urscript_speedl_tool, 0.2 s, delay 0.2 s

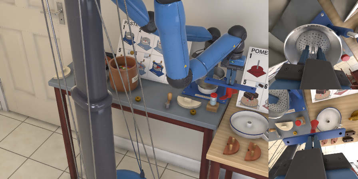R 401 878 1349, 0 100 -1, 90 0 -43, 9. L 348 983 1564, 0 100 0, 18 0 -98, 30. Base. Camera 1087, -2 56 83, 100 3 0

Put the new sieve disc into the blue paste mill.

speedl(in_tool([0.000, 0.000, 0.000, 0.00, 0.00, 0.00]), a=5) # right
rq_move(255) # right
speedl(in_tool([-0.047, 0.000, -0.151, 0.00, 0.01, -0.09]), a=5) # left
rq_move(136) # left
set_base([0.000, 0.000, 0.00])
